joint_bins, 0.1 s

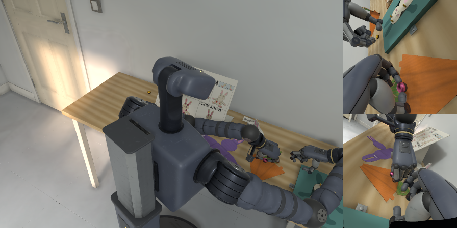R joints 49 40 -26 64 104 -106 -78, 529 -287 72, -13 29 -95, -10 95 31, 20, tips 17 22 107, 17 71 107, 6 43 75, -10 40 66, -22 39 60. L joints 52 -3 -68 90 24 -77 8, 503 -165 24, 30 16 -94, -46 89 0, 12, tips 16 -22 107, 19 -53 108, 7 -44 66, -10 -41 59, -22 -40 54. Torso joints 581. Base. Camera -394 -475 987, 53 57 -63, 73 -68 0

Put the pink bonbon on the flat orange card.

128 128 128 128 128 128 128 55 128 128 128 128 128 128 128 128 128 128 128 128 128 128 128 130 130 122 126 130 133 133 25 128 128 128 128 128 128 128 128 128 128 128 128 128 128 128 128 128 128 128
